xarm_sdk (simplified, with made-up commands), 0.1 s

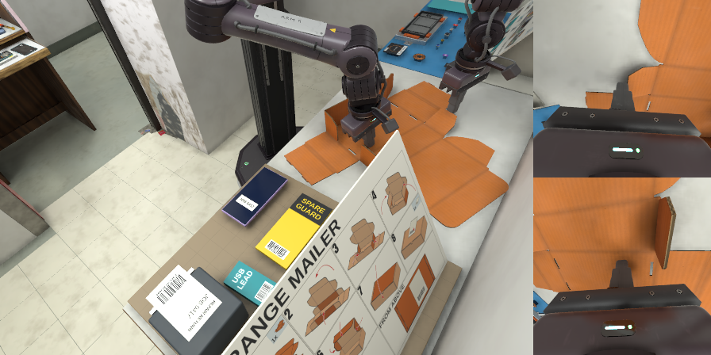R 515 29 15, -4 26 -97, 14 -96 -26, 0. L 531 268 37, 0 1 -100, 15 -99 -1, 0. Base. Camera 995 -384 627, -62 17 -77, 39 92 -11
right.set_servo_cartesian([514.9, 29.5, 15.2, -165.0, 0.0, 8.4])
right.set_gripper_position(0)
left.set_servo_cartesian([531.3, 268.2, 37.5, -179.3, -0.1, 8.6])
left.set_gripper_position(0)
base.move(0.0, 0.0, 0.0)

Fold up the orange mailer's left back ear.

right.set_servo_cartesian([515.7, 29.7, 7.2, -165.0, -0.1, 8.4])
left.set_servo_cartesian([535.0, 249.2, 56.5, -180.2, 0.1, 8.4])
base.move(0.0, -0.1, 0.0)
